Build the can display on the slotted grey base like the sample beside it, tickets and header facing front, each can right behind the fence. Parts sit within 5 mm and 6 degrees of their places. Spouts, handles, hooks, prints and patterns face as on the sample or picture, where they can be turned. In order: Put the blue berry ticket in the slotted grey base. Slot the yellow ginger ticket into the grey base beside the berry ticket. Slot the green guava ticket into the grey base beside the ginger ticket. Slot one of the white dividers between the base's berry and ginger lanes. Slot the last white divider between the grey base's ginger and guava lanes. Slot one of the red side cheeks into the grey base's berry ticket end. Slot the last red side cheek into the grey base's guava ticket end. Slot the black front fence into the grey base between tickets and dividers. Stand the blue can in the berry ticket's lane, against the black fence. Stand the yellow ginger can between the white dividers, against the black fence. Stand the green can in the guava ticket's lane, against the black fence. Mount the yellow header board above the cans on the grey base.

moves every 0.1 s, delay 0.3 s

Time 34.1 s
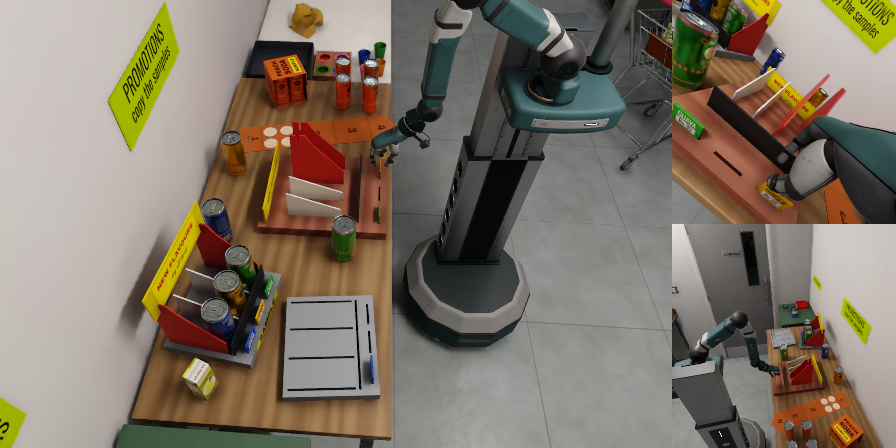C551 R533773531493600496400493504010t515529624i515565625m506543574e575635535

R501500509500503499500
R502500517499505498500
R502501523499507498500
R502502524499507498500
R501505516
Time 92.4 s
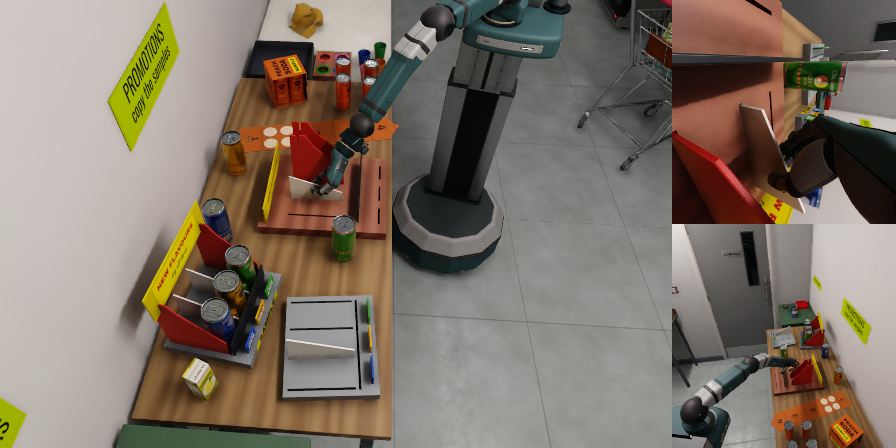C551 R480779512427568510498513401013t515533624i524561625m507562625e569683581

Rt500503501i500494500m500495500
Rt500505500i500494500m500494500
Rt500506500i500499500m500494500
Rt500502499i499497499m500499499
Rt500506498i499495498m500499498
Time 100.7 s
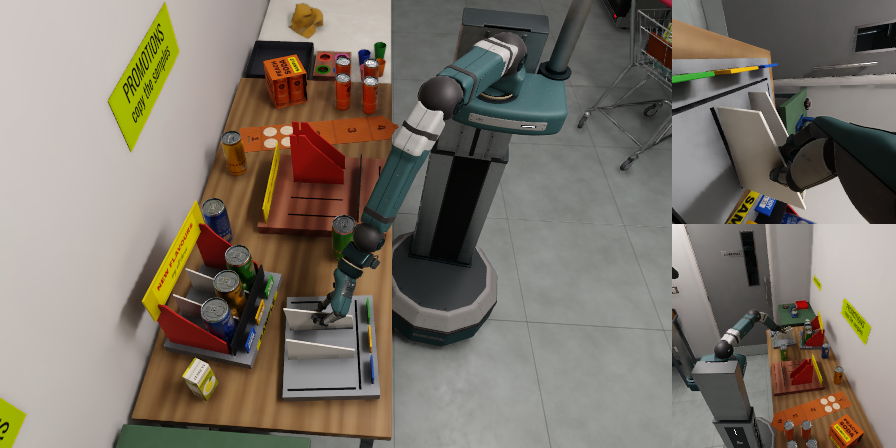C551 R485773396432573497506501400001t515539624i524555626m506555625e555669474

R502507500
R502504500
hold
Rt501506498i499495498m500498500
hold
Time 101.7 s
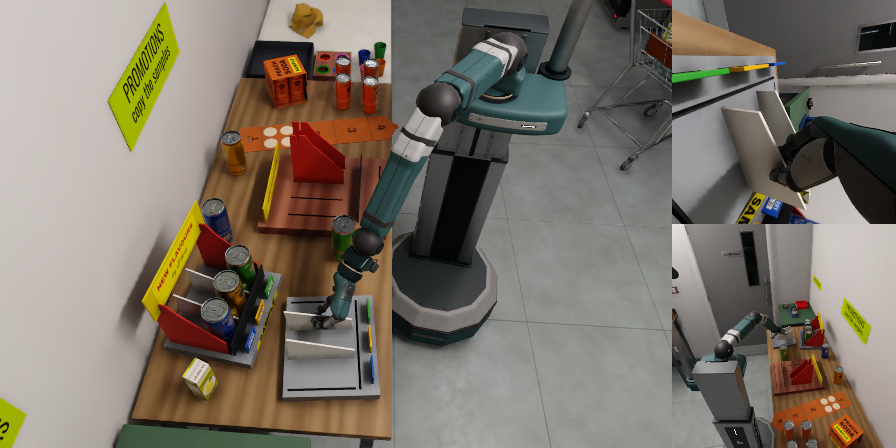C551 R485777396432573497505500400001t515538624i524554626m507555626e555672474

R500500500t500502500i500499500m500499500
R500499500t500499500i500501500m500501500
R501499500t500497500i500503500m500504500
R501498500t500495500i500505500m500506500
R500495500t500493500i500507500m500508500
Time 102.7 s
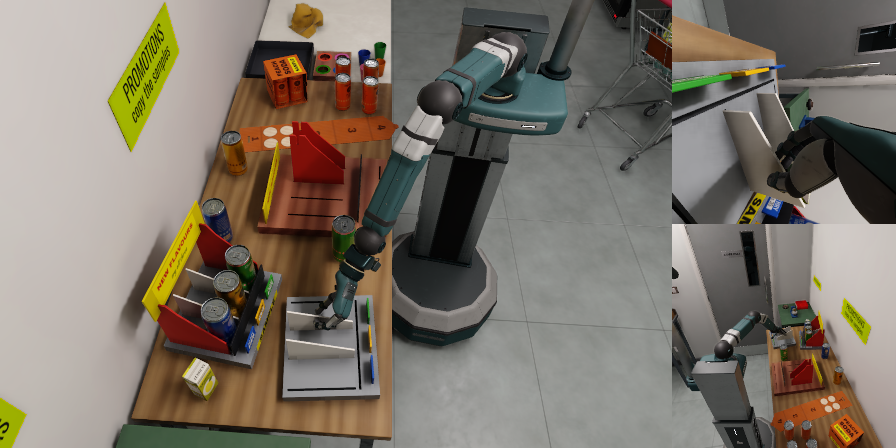C551 R486774397432573496506500400017t515531625i525563626m507563626e555669474

R476468503500501502500
R469465504500502503500
R467467504501502503500
R470473504501502503500
R477483502
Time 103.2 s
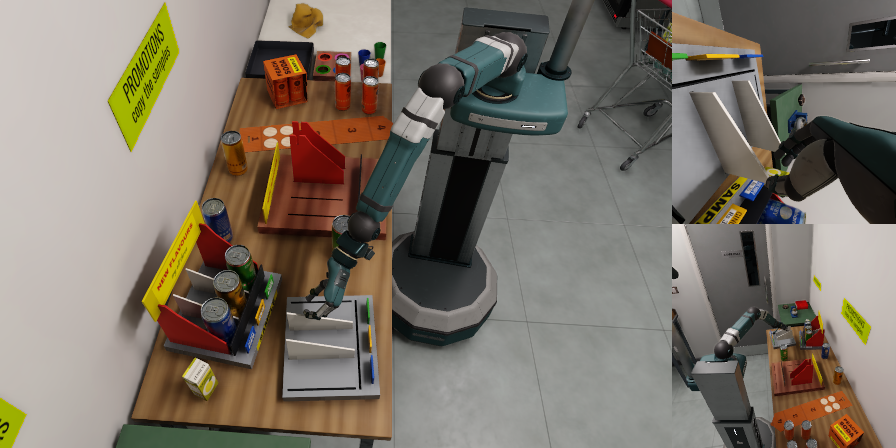C551 R479760398430571497504501400025t515527625i524567626m507567626e555661477

R484491502500501501500
R492497501
R497499501
hold
hold
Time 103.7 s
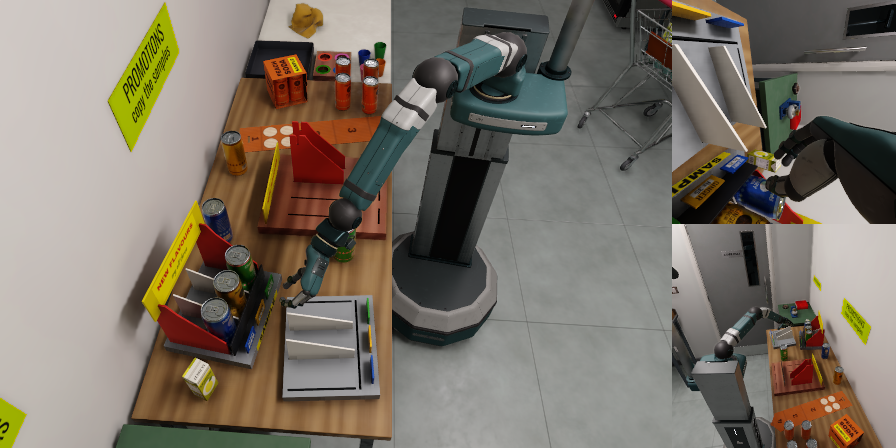C551 R467750399427569500501502400025t515527625i524567626m507567626e552660480

hold
B496500500
B488500500
R500499501 B479500500
B471500500
B463500500
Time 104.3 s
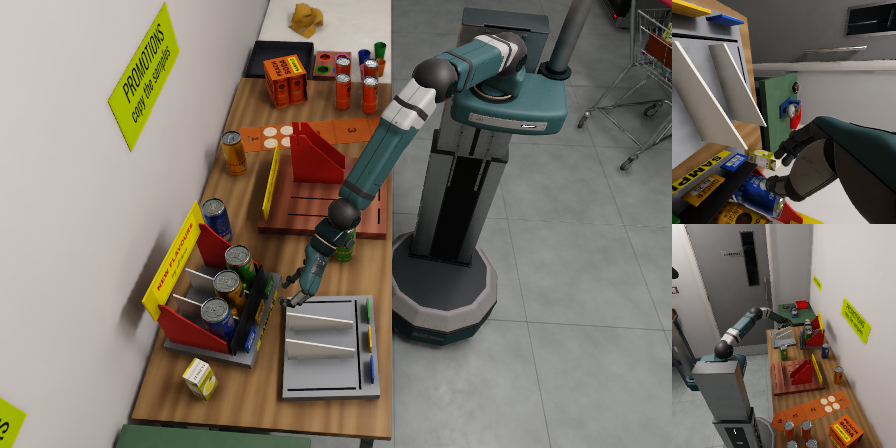C551 R467751400427569500501502400025t515527625i524567626m507567626e552660480

B455500500
B448500500
B442500500
B437500500
B433500500
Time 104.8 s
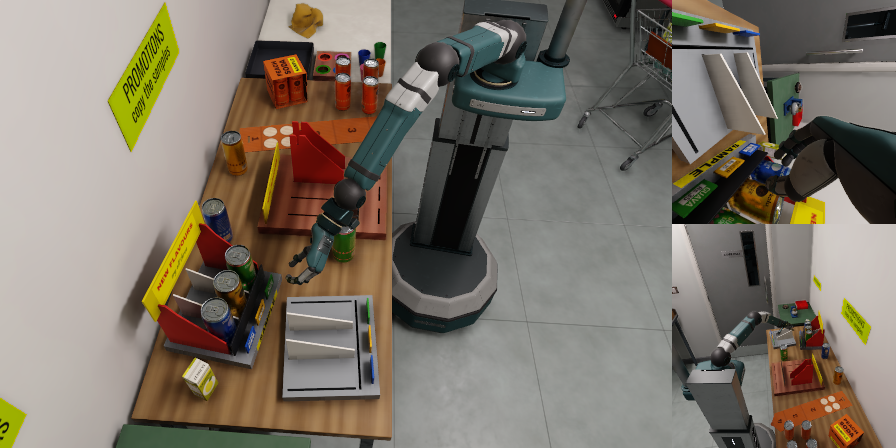C551 R471751420427569500501502400025t515527625i524567626m507567626e556660501

B429500500
B427500500
B426500500
B425500500
R500500499500500500500 B426500501
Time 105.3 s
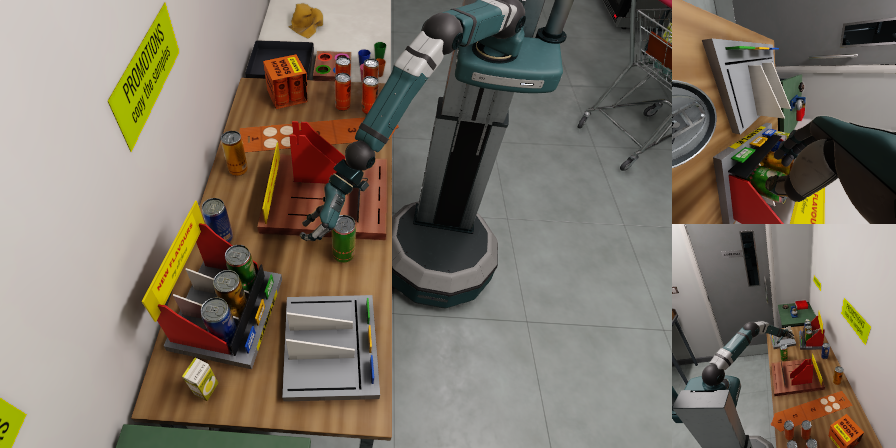C551 R479750455427569500501502400025t515527625i524567626m507567626e564660536

R500500500 B428500501
R500500500 B431500500
B434500500
B439500500
B445500500
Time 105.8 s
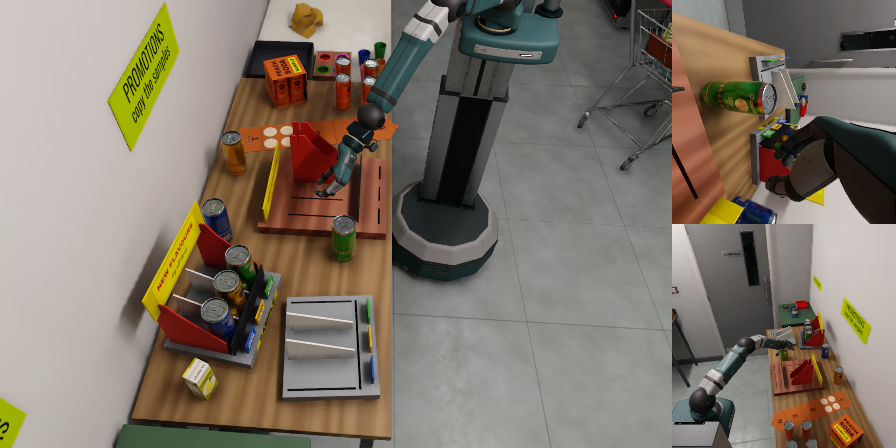C551 R487750488427569500502501400025t515527625i524567626m507567626e570660565

B452500500
B459500500
B467500500
B475500500
B483500500
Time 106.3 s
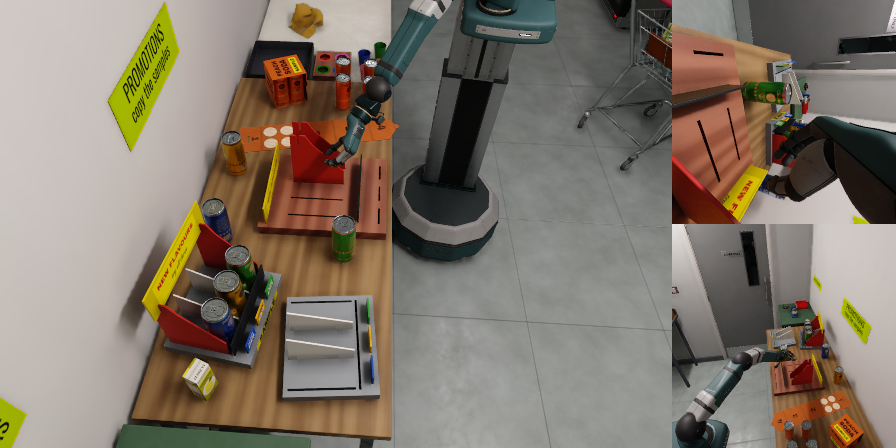C551 R493750516427569500502501400025t515527625i524567626m507567626e577660595

hold
hold
hold
hold
hold
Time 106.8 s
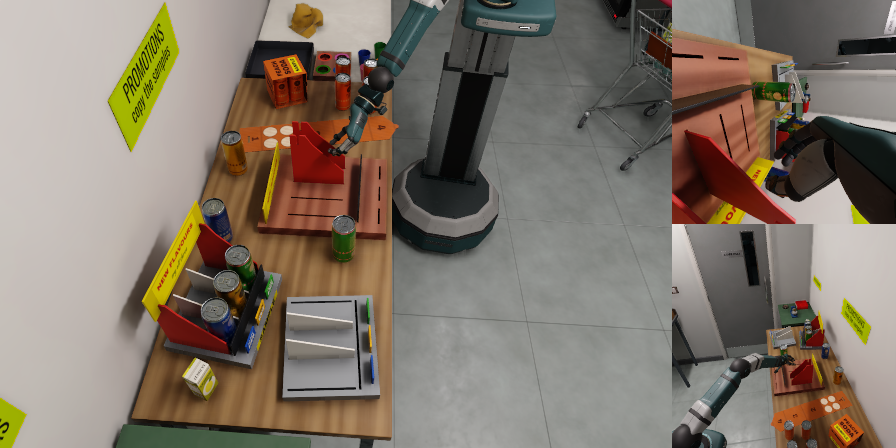C551 R495750526427569500502501400025t515527625i524567626m507567626e579660606

R494493504500500501500
R487488505500501502500
R479480508500501503500
R475476511501502503500
R476477511501502503500
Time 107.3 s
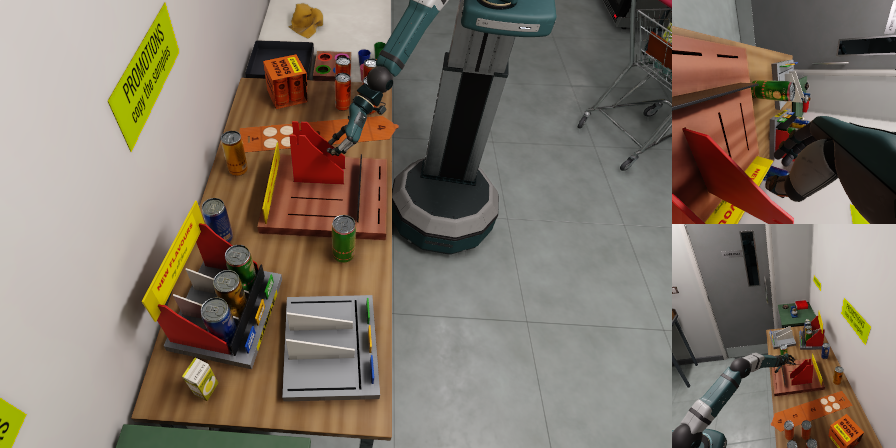C551 R493749526426568500501502400025t515527625i524567626m507567626e579660607

R480484509
R487494505500501502500
R495502502
R499504501
hold
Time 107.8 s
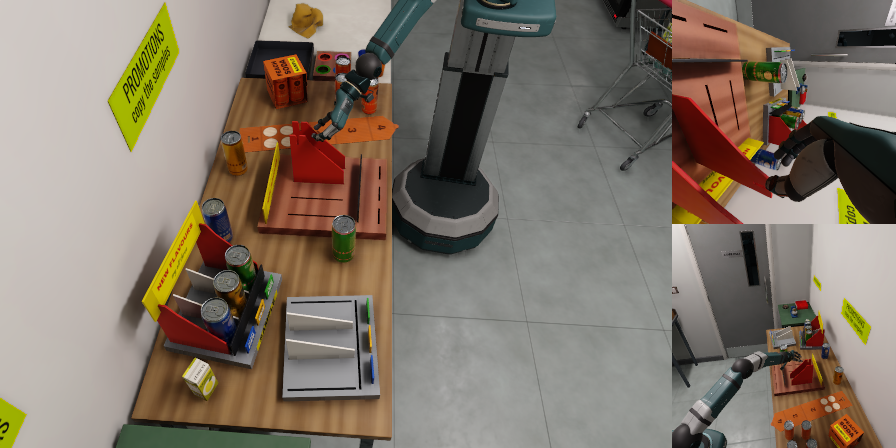C551 R482739531424565503498503400025t515527625i524567626m507567626e577658610

hold
hold
R500507499
R499516498
R499525498501500499500
R498529497
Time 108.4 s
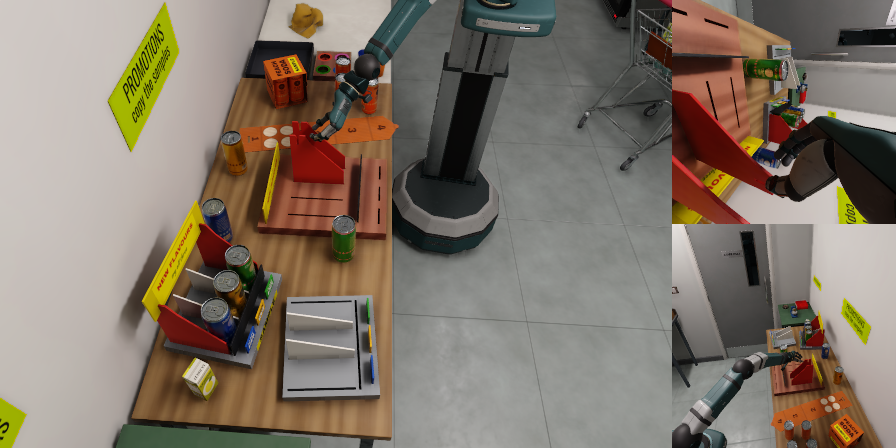C551 R482740531423564503498503400025t515527625i524567626m507567626e576659610

R499528498
R500524498t500506500i500494500m500494500
R501519498
R501514498t500503499i500498499m500499499
R500508499t501507499i500496499m500497499
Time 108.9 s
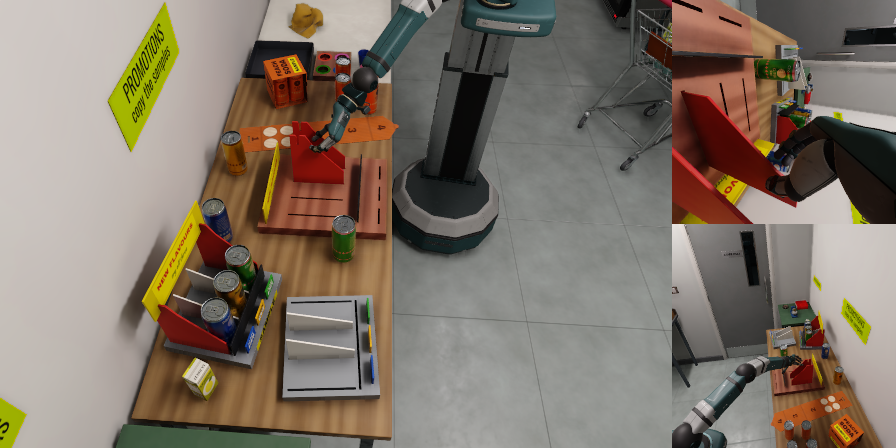C551 R481753530424565503498503400025t515527625i524566626m507567626e574671608

Rt500501500i500499500m500499500
hold
Rt500503500i500495500m500496500
Rt500504500m500495500
Rt500505500i500494500m500495500
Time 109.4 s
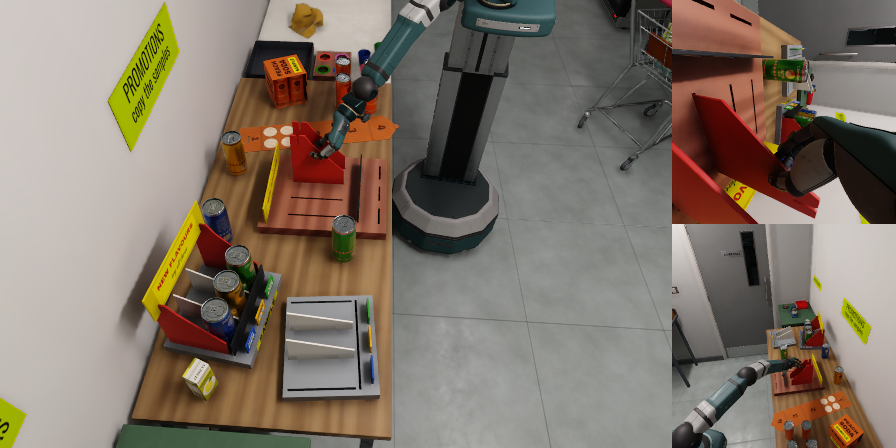C551 R481758529424565503499503400012t515534624i524560625m507561625e574675608

Rt500504500i500494500m500495500
Rt500499500i500499500m500495500
Rt500502499i500497499m500499500
Rt500507498i499497498m500499499
Rt501511496i499495498m499498498
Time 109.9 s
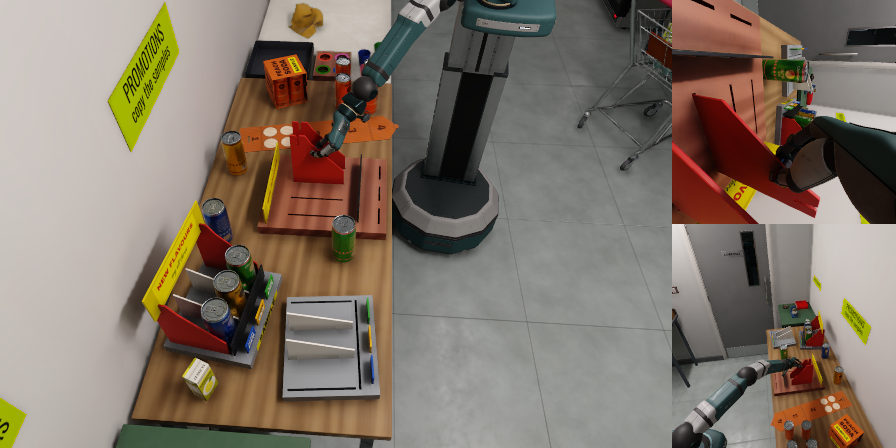C551 R481758529424565503499503400003t515537625i524555626m507555625e574675608

Rt501512496i498494498m499497498
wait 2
R501495500t501509498i499494498
R500490500t501508498
R500485500i499495498m500498499
R500482500t500507497
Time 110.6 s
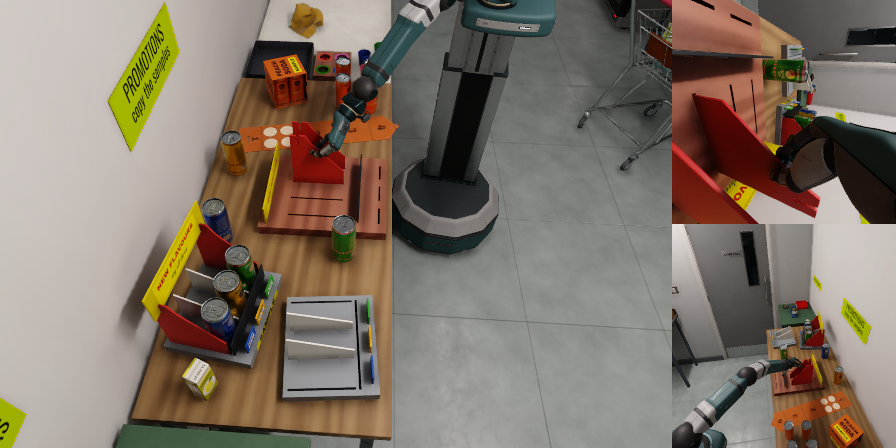C551 R481758529424565503499503400001t515538624i524554626m506554625e574675608

R500478501
R499474501t500507498
R498464502500501499500m500498499
R497455504500502498500i499496499
R495448505500502498500
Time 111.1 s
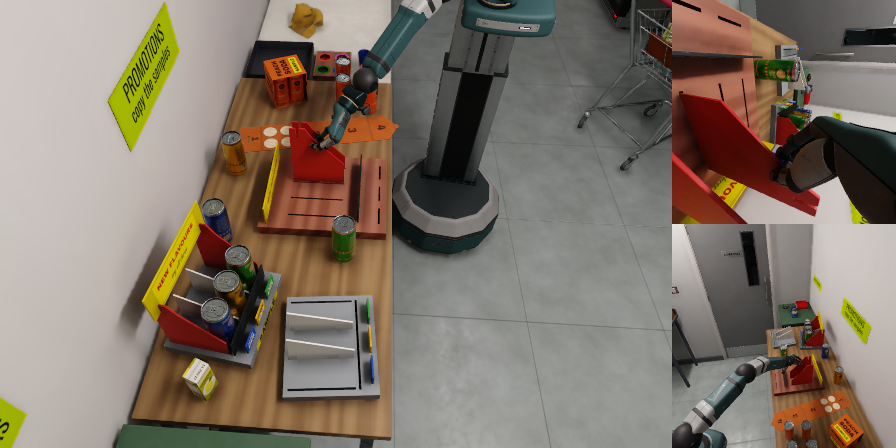C551 R481749529424565503499503400001t515538624i524554626m506554625e575668609

R495447505500502498500
R495452505500502498500t501506498
R495460505
R496472504500501499500
R497482503500501499500
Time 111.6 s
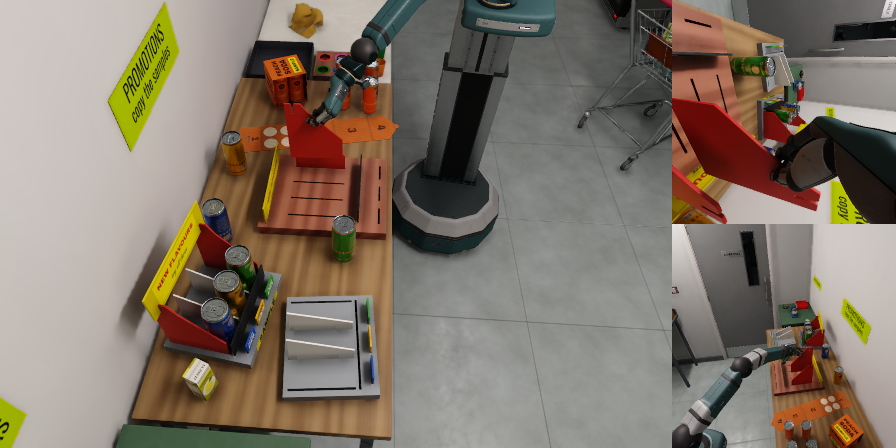C551 R479726531426567505496503400001t515538624i524554626m506555625e577654612

R498491501
hold
hold
hold
hold
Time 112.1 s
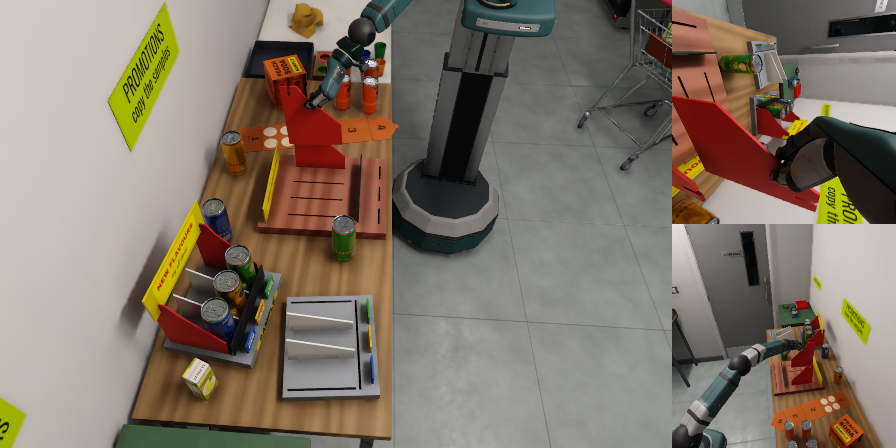C551 R478715533427568506494503400001t515538624i524554626m506554625e578648614

B504500501
B510500502
B518500503
R500501498 B525500504
B533500505
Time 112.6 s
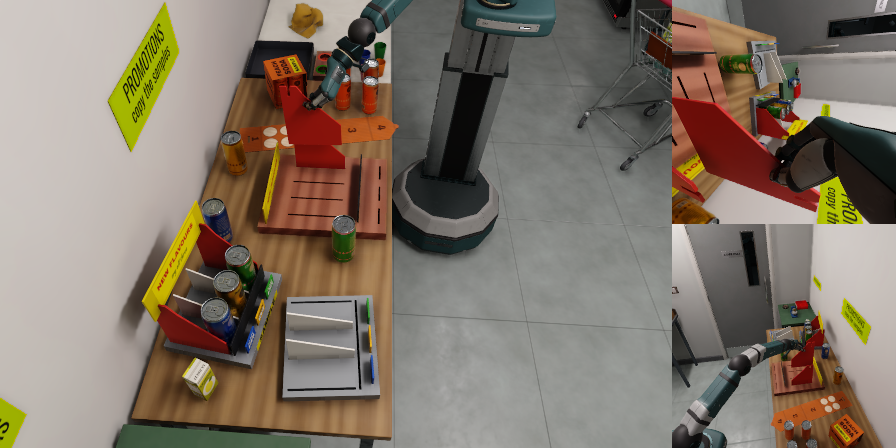C551 R478715532427568506494503400001t515538624i524554626m506554625e578648614

B540500507
B546500508
B551500509
B557501510
B562501511
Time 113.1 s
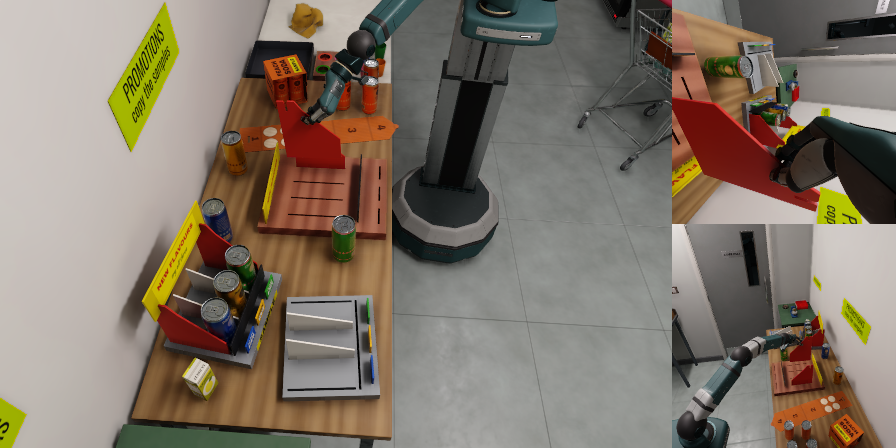C551 R477715514427568505496503400001t515538624i524554626m506554625e576648599

B567501510
B570500509
B572501511
B574501512
B575501512
